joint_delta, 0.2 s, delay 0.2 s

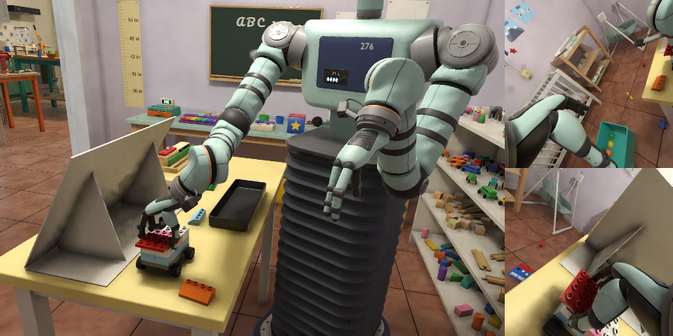R joints 47 8 -30 60 31 -118 140, 572 -164 74, 6 2 -100, 38 -93 0, 39, tips 12 6 104, 13 77 106, 5 38 53. L joints 28 -6 2 122 41 -136 52, 470 173 243, 0 0 -100, -100 0 0, 81, tips 13 10 103, 18 -89 104, 3 -90 105. Torso joints 277. Base. Camera 938 341 457, -75 -57 -33, -61 79 5

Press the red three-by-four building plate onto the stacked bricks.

R497500501503500498500505t500497500i500503500m500500500 L500499500502500498500500 B500500500
